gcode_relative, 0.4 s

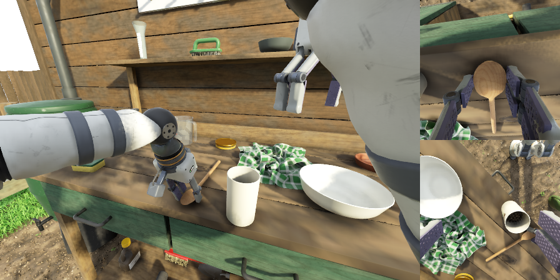R 303 -341 282, 0 0 -100, 0 100 0, 120. L 478 -156 36, 22 -29 -93, 79 61 0, 46. Camera 131 -43 326, 83 -43 -34, -46 -89 0

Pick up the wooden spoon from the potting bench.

T2 G91 G1 X-2.3 Y-5.8 Z-8.8 A0.0 B-0.1 C-1.8 S74.0
